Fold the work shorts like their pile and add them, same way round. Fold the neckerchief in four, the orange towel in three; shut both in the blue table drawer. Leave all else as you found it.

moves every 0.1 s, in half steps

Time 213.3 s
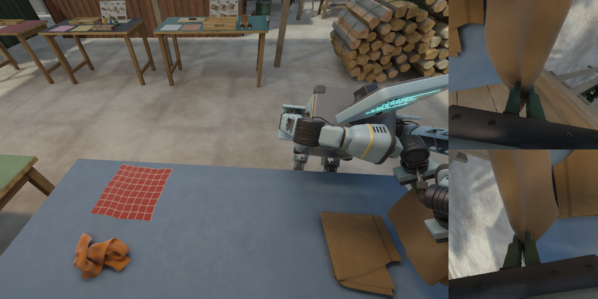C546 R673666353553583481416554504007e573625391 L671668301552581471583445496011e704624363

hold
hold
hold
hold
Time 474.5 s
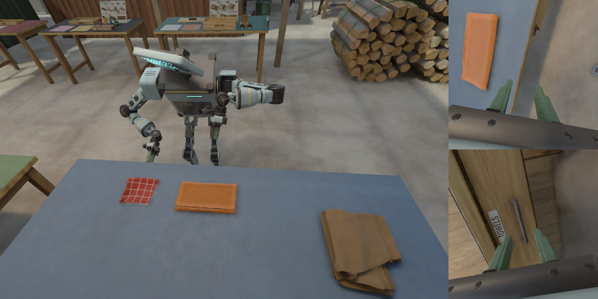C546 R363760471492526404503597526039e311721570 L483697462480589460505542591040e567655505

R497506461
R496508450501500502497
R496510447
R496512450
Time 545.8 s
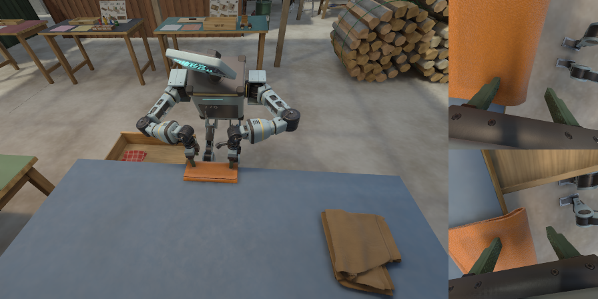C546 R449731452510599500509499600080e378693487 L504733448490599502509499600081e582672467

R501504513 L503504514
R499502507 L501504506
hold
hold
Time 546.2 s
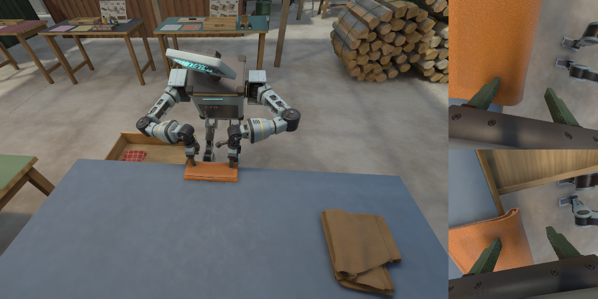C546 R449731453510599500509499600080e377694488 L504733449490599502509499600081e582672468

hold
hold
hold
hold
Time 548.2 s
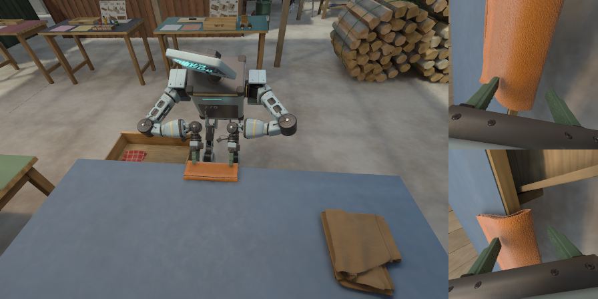C546 R448736449497568427506573568083e374702494 L504738445492568428506573568084e581681468

R499506487468502504500e508516502 L497506486467498503500
R498508485468502504500e508514502 L498506485467498503500
R498506485468502504500 L498506485467498503500
R500506488472502504500 L498504488471498502500e482518496
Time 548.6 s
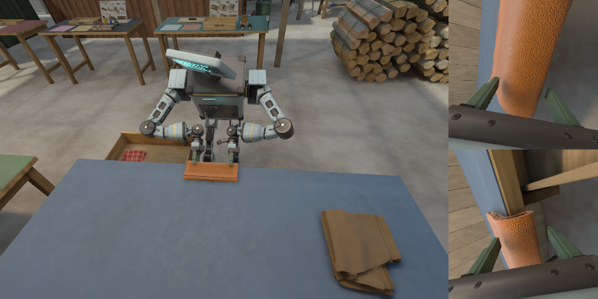C546 R448738446493549413505587549083e375706495 L503740442492549413504587549084e577687468

R500504491480502502500 L498504492479500500500
R500502496489500501500
hold
hold
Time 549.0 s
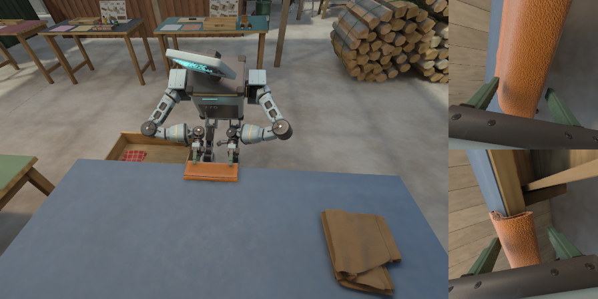C546 R448738445492543410504590543083e376708496 L503740441492543410504590543084e575689467

R500496491 L499498489498498501500
R499492482500502500500 L499496482
R497490483 L498494485
R500490491500500500495 L500492491500500500494
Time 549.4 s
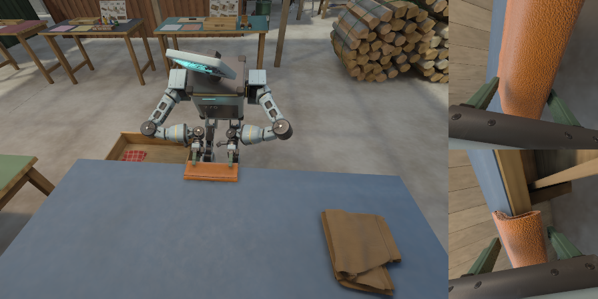C546 R448737442492543410504590543082e376707495 L503739438493542410503591542083e575688467

R499492503 L499492503
R501492513500500500494 L501492513500500500494
R501490522 L503490521
R503486526500500500490 L503486526500500500490
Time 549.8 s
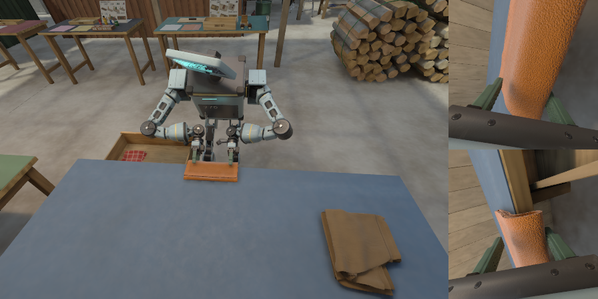C546 R448735446492543410504590543065e376707495 L503737441493542410503591542065e575688467

R502484524 L503484526
R502482520500500500488e503494494 L503482521500500500488
R501482513 L501482513e498490497
R501484506500500500492 L501484506500500500492e498488497
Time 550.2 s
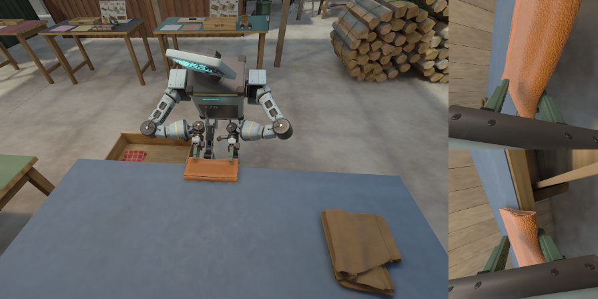C546 R448731450492543410504590543044e376706494 L503733445493542410503591542044e575687467

R500492500 L499492498
R501500493500500500493 L500502491500500500494
R499504487 L499504487
R499506487 L500506488
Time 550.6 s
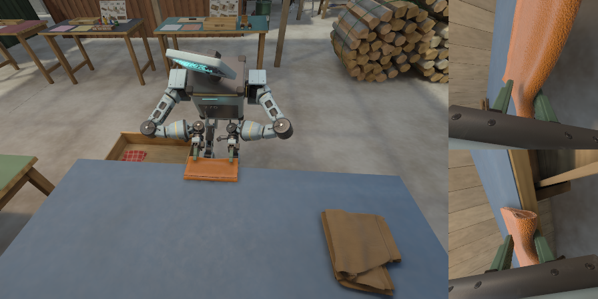C546 R448731448492543410504590543036e376705494 L503733443493542410503591542036e576686467

L499504494
R499500498
hold
hold
R499500503498500501500 L499498503500500500497
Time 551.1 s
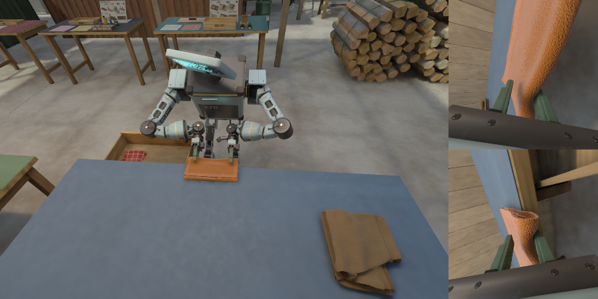C546 R448731447492543410504590543036e376705494 L503734443493542410503591542036e576687467

R501498506498500501496 L501496506
R500500509 L501498511
R501502511500500500494 L501502511500500500493
R500506509 L500506509
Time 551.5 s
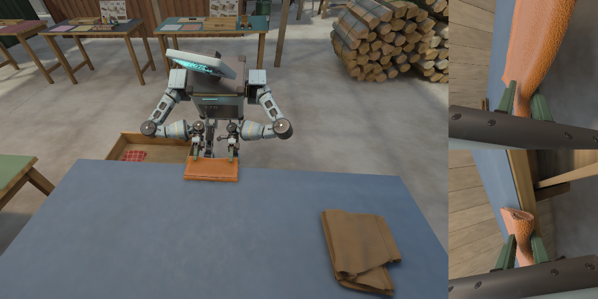C546 R448731449492542410504591542026e376706494 L503734445493542410503591542026e576687467

R501508506500500500488 L501508506500500500488
R500508504 L500508504
R500508504 L499508503500500500497
hold
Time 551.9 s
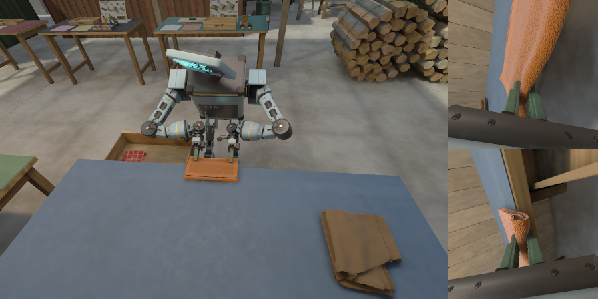C546 R448733450492542410504591542015e377707495 L503735446493542410503591542013e575689467

hold
R500500500500500500493 L500500500500500500494
R500500500500500500493 L500500500500500500494
R500500500500500500495
R500500500500500500495
R500500500500500500495
R500500500500500500495
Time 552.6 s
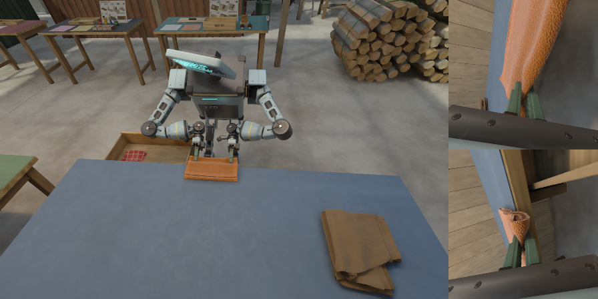C546 R448733450492542410504591542008e377707495 L503735446493542410503591542009e575689467

hold
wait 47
R501488497506500499500 L500490500506500499500
R500476496513500499500 L501476497513500499500e510470497
R499462494522500499500 L502462495521500497500
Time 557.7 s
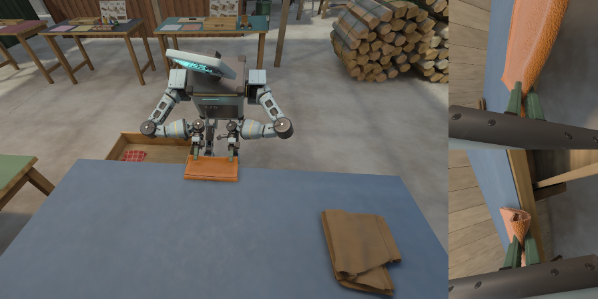C546 R449729450492548413504588548008e376705494 L504732445493548413504587548009e576686467

R499452494529500498500 L502454495529500495500
R499448494533500497500e500454475 L500450496532500496500
R499450494533500497500 L499452494532500496500
R501452493533500497500 L499454494534500495500
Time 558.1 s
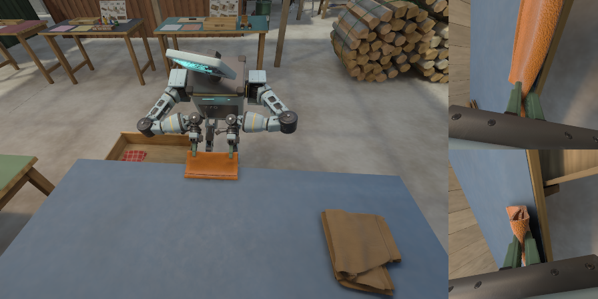C546 R448718448494568427506574567008e376697489 L503721444494568427506573568008e580675467

R501452493536500498500e505448476 L502454495534500495500e511446503
R501454497536500498500e502434476 L502456499535500496500
R500456500535500496500e501430481 L501456502535500496500
R500456504535500496500e503434485 L502456503534498495500
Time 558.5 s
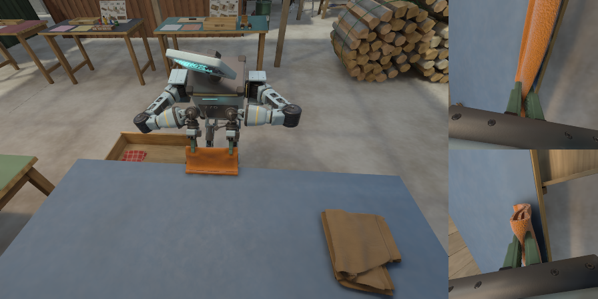C546 R449708448496584446508554584008e377684485 L503710444495584446507554584008e582665467

R499454507534500499500e504434486 L501456506534498495500
R500458509534500499500e507438489 L500458509535500496500
R500458509535500496500e503442494 L503460510535500496500
R500462509535500496500e509444495 L503464510534498495500
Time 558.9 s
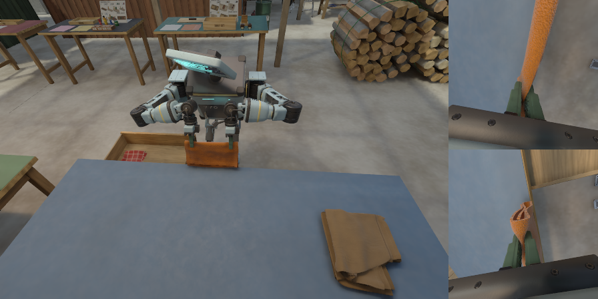C546 R449698450498595469508531595008e378670482 L503701446497595469508531595008e580659467

R500466512534500499500e505450497 L500466512534498495500
R500470521533500497500e504452500 L502470520535500496500
R502476531533500497500e503462501 L503476530535500496500
R503480530527500499500e502468503 L504480532526500497500e494486501
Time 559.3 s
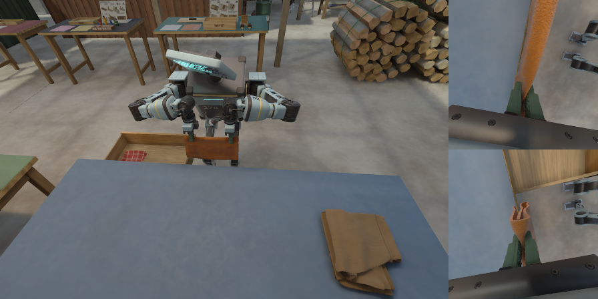C546 R449692455500600493508507599008e380660482 L503695450499600494509506599008e577656466

R502488524521500500500e503480501 L503488526519500496500e497480502
R501492513511500499500e500488500 L503496514
hold
L500500500502500499500
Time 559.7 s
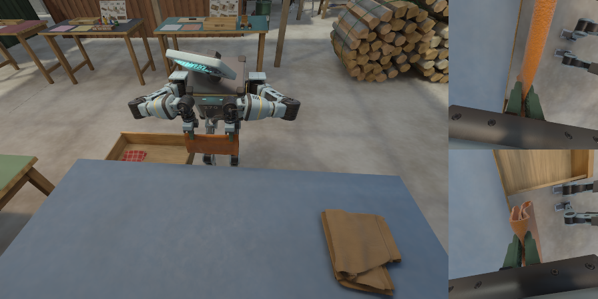C546 R450691457500600500508500600007e380657482 L504694453500600499509501600008e577654467

L500498500
hold
hold
hold
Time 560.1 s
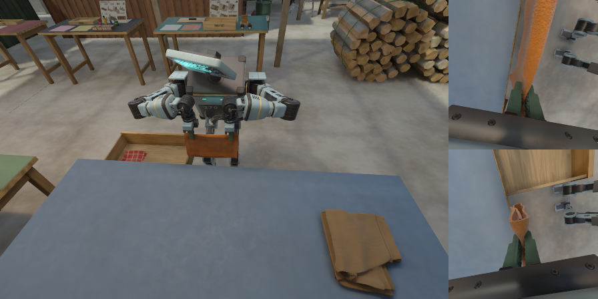C546 R450691457500600499508501600007e380657482 L504693453500600500509500600008e577654467

hold
B500497500
B499493500
B499489500
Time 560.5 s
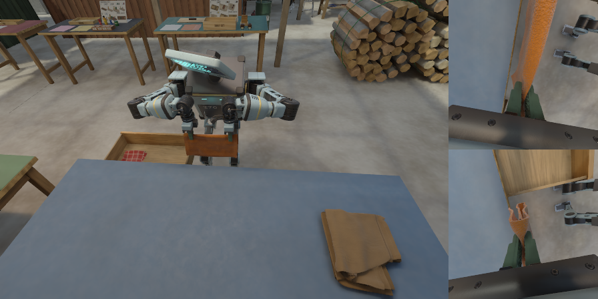C546 R449691457500600499508501600007e379657483 L503694453500600500509500600008e575654467

R497500502 B499486500
B499483500
B498480500
B498476500
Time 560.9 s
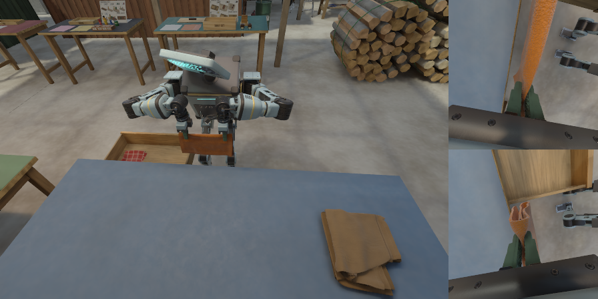C546 R440691459500600499508501600007e372657484 L494694455500600500509500600008e568654468

B498473500
B498471500
B498469499
B498467499
